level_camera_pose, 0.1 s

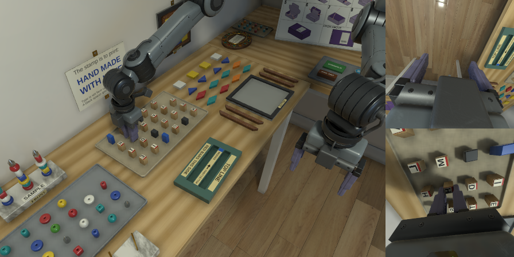R -207 691 653, 0 100 0, 81 0 -58, 19. L 266 509 361, 0 100 0, -80 0 60, 94. Base. Camera 725, 0 71 70, 100 1 0
R448673413500600500581500442019 L566627340500600500420500560094 B500500500

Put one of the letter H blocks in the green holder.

R448672413500600500581500442011
